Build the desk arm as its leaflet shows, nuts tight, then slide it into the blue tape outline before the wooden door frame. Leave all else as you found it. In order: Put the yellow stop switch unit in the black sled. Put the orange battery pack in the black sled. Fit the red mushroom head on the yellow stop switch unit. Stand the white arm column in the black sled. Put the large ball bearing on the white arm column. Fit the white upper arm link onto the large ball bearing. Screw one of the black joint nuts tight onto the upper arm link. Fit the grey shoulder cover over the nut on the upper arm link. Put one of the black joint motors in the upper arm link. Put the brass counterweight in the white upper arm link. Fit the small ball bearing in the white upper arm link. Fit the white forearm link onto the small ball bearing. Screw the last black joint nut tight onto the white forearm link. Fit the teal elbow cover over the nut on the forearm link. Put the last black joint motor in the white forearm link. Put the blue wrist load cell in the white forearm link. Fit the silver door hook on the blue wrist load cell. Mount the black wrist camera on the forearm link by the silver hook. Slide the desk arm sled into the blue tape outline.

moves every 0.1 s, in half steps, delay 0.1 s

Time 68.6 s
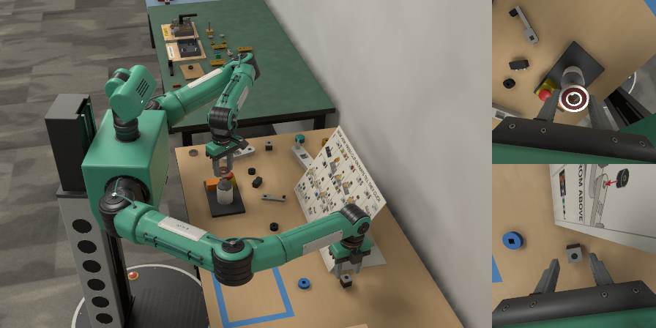C537 R575820541500600500594500534051e492761499 L480798638499600500426500433048e499744729

L498520502
L496520500e502508502
L498518500
L498516500
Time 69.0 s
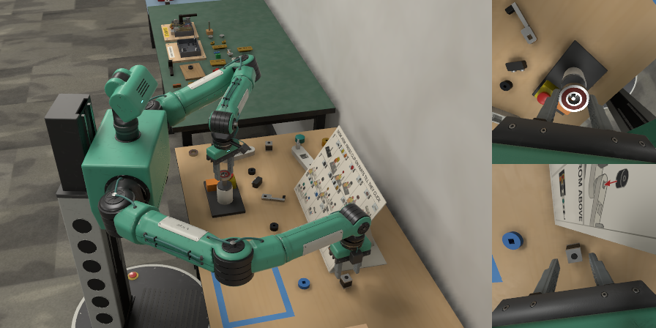C537 R575820541500600500594500534051e492761499 L481802638499600500426500433048e499747729

L498514500
hold
hold
L498498500
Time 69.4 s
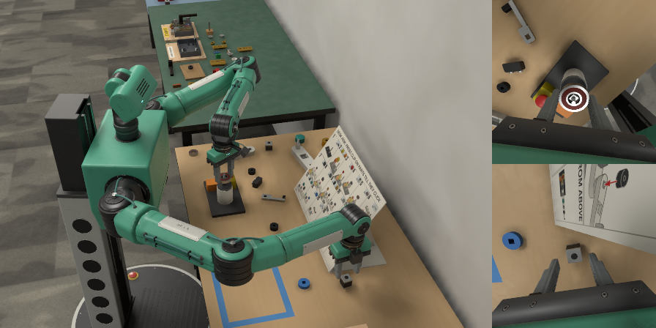C537 R575820541500600500594500534051e492761499 L481805638499600500426500433048e499748729

hold
L498500500
L498508500
L498516500
L498520500
L496518500
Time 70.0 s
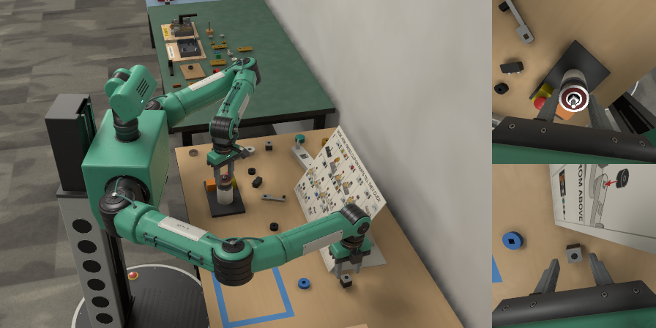C537 R575820541500600500594500534051e492761499 L481808638499600500426500433048e500750729

L498516500
L498514500
hold
L498500500
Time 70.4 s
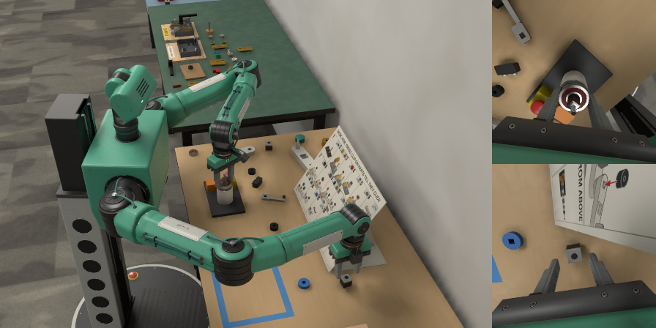C537 R575820541500600500594500534051e492761499 L481811638499600500426500433048e501752729

hold
hold
L498500500500500500511
L498498500
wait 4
